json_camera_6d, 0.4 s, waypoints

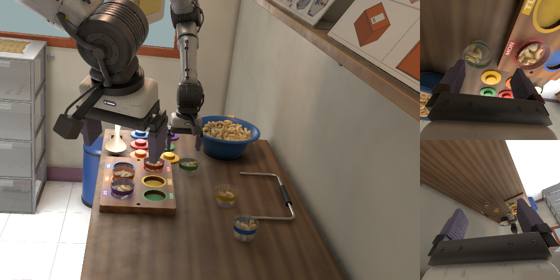R -125 1 736, -3 76 65, -94 -24 24, 94. L -89 17 1653, -13 91 39, -97 -5 -22, 87. Base. Camera 775, 13 -91 -39
{"right": {"position": [-0.125, 0.001, 0.736], "rotation": [-0.333, 0.602, -0.726, -0.943, -0.237, 0.236], "gripper": 0.094}, "left": {"position": [-0.089, 0.017, 1.653], "rotation": [0.183, 0.405, -0.896, -0.974, -0.048, -0.221], "gripper": 0.087}, "base": [0.000, 0.000, 0.000]}

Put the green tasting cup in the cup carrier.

{"right": {"position": [-0.126, 0.001, 0.735], "rotation": [-0.333, 0.601, -0.726, -0.943, -0.237, 0.236], "gripper": 0.094}, "left": {"position": [-0.067, 0.046, 1.678], "rotation": [0.123, 0.402, -0.907, -0.983, -0.073, -0.166], "gripper": 0.087}, "base": [0.000, 0.000, 0.000]}
